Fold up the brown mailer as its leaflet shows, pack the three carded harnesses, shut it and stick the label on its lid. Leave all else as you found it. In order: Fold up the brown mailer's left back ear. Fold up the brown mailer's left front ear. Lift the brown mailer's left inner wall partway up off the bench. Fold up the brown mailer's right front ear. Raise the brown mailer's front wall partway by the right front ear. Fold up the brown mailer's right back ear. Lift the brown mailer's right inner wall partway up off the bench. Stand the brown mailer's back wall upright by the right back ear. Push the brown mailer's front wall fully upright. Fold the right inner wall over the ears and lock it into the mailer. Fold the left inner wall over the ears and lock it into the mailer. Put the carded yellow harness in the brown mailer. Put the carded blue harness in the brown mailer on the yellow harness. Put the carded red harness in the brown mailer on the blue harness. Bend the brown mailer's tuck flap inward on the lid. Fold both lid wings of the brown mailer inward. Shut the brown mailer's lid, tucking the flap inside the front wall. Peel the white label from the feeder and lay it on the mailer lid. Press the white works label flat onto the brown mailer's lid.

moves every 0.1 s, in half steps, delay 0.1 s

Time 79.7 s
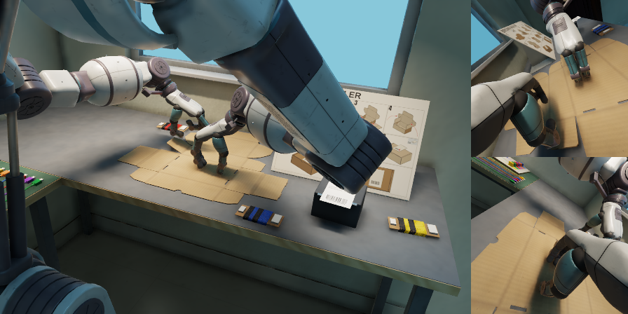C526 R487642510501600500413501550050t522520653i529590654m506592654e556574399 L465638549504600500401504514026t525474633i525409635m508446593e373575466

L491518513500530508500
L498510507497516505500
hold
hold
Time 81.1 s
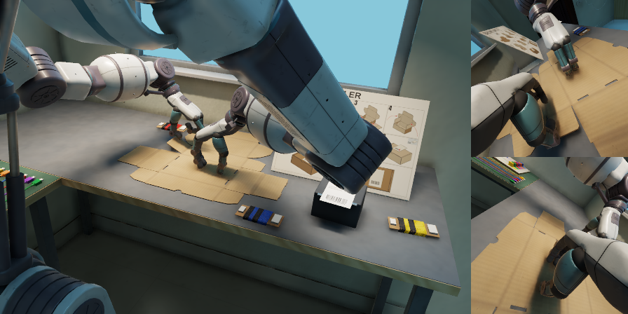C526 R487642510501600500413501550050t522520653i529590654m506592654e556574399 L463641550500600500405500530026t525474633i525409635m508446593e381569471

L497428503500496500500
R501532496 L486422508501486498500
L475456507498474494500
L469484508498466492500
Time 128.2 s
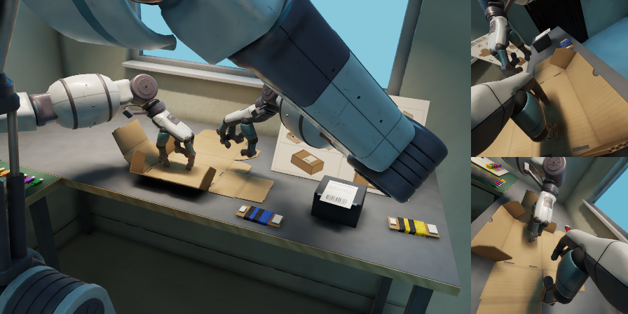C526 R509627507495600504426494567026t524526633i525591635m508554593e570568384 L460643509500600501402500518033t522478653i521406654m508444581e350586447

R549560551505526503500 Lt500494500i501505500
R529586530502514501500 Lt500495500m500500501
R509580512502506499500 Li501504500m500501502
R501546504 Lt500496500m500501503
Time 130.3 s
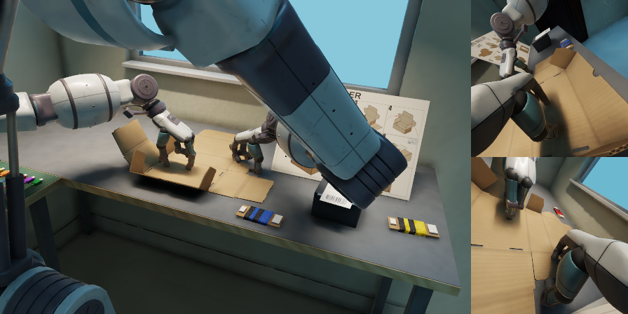C526 R515647521495600507438491578028t521524633i525591635m508554593e559575391 L461643509500600501402499518032t521479653i522407654m509445583e350586447

Rt505502501
R485518506 Lt500496500
R489508505t506503501 Lm500500501
R493496504t507504500
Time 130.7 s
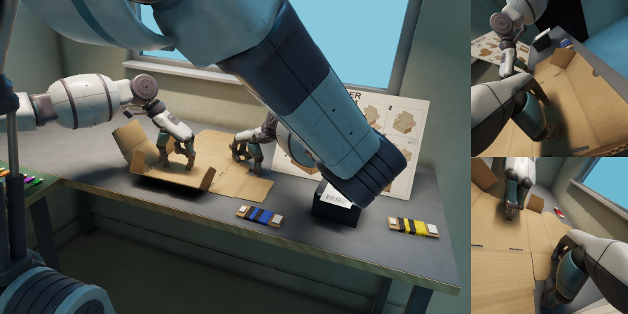C526 R515647521495600507438491578029t521523634i525591635m508554593e559575391 L461643509500600501402499518032t521478653i521406654m508445584e350586447

R493488504 Lt500495500
R489480505t508505499 Li500504500m500500499
R484470508 Lt500494500m500500498
R478468510t506506497
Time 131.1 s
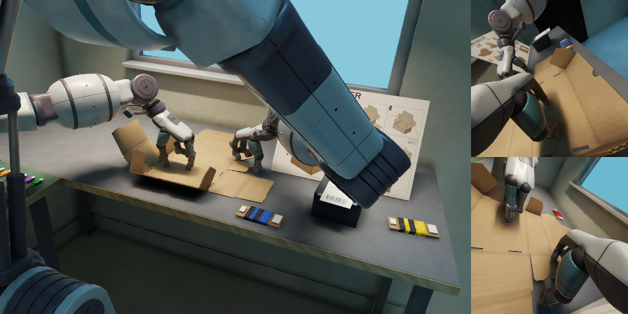C526 R515644521494600508438490578029t524523635i525591635m508554593e560575390 L461643509499600501402499518032t521478653i521406654m508445584e350586447

R470466512t506507497e504488509 Lm500500498
R460466515
R451470517t505507497
R443484519 Lt500495499i500503500m500500501
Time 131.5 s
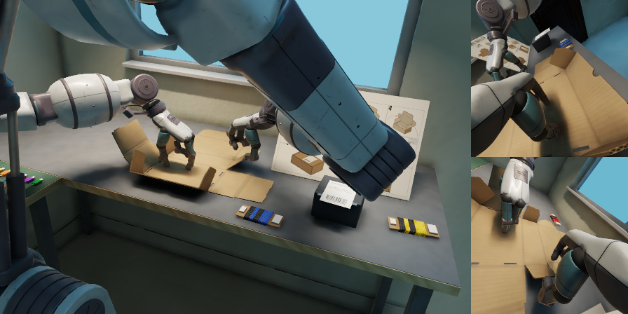C526 R511635523494599508438490578027t526525633i525591635m508554593e562572392 L461643509499600501402499518032t522478653i521406654m509445582e350586447

R442496522t502505500 Li500502500
R444508521 Lt500496500m500500502
R449522520t499500502 Lt500495500i500504500
R453534519t498497503 Lt501493500i501507500m500500499
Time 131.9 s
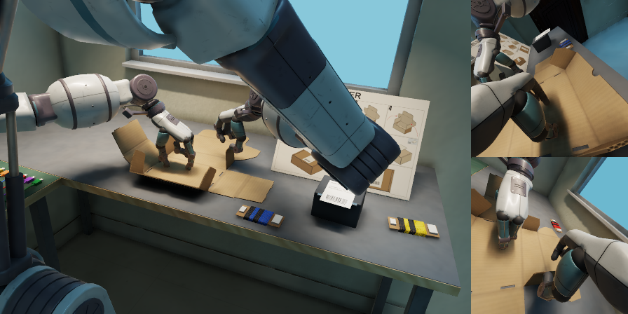C526 R500632526494599508438490578020t529532630i525591635m508554593e558573396 L460643509500600501402500518032t521477652i521405654m508445583e350586447

R459540517t496494504 Lm500499497
R459534517t497495503
R465532516t497496502 Lt500493500i501506500m500499497
R468534513 Lt500494500i501504500m500500499
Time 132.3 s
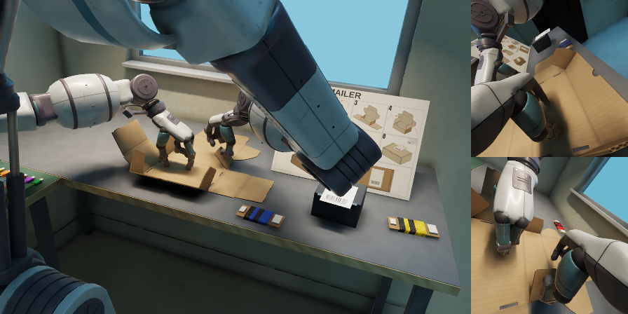C526 R492638529493599508438490578025t525526634i525591635m508554593e552576400 L460643509500600501402500518033t522478653i521406654m509444581e350586447

R478534510t498498501 Lt500495500m500501500
R484530508 Lt500496500i500503500m500501502
R493520506 Li500502500m500501503
R501506502t500500499 Lt500497500m500500504
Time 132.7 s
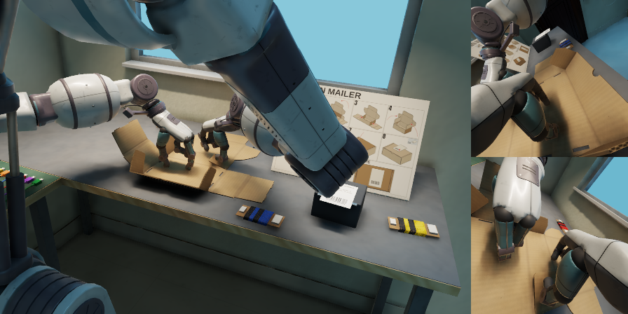C526 R488643531494599508438490578028t523524635i525591635m508554593e547578402 L460643509500600501402500518032t522478653i521406654m509445581e350586447

R516480498t500501499 Li500501500
R531454492 Lm500500503
R546432488t501501499 Li500502500
R553428480500498500500 Lt500495500i501503500
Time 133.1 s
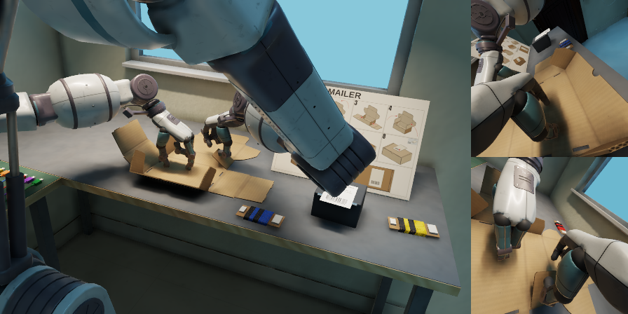C526 R491636529494599509438489578027t523525634i525591635m508554593e550577401 L460643509500600501402500518032t522478653i521406654m509445585e350586447

R562450461498492501500 Li501504500m500500498
R567476441498488501500 Lt500494500m500500497
R571500425498484501500 Lm500500497
R572508421498482501500 Lm500500498
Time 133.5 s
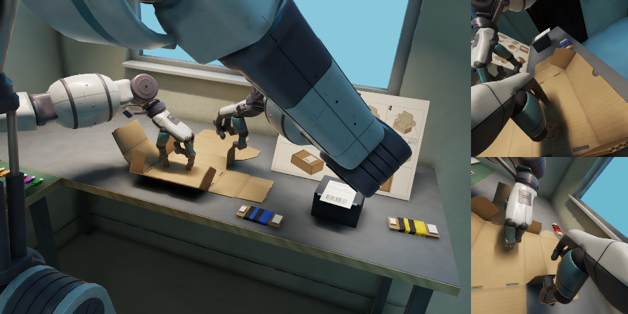C526 R503627520494599509434489575027t524525633i525591635m508554593e561572393 L460643509500600501402500518032t522478653i521406654m509445583e350586447

R573510423496480501500
R571510423497480503500
R571508423499480502500e549470435
R570512421498482501500
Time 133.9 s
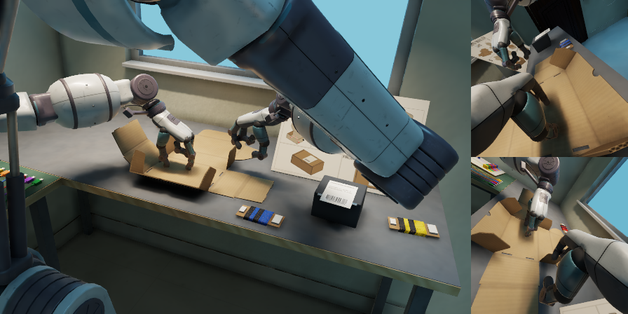C526 R517627504492599508425489565027t524525633i525591635m508554593e572567379 L460643509500600501402499518032t522478653i521406654m509445582e350586447

R571518425498482501500
R563536434496484501500
R543566458496488501500
R518586481
